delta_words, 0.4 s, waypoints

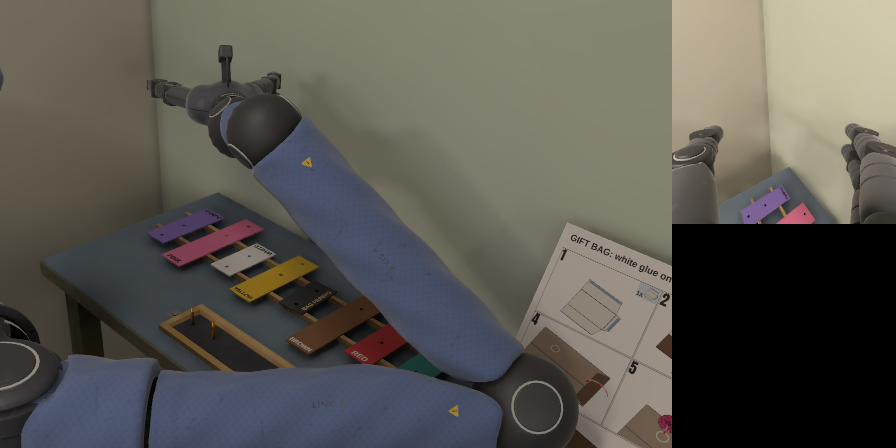R -163 478 1278, -22 16 96, 97 6 22, 152, tips 0 -92 177, 15 90 178, -15 90 178. Base. Camera 775, 2 48 87, 100 -4 0

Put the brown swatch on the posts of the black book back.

R left 7 up 5 near 7 tipaway 0 B436504433
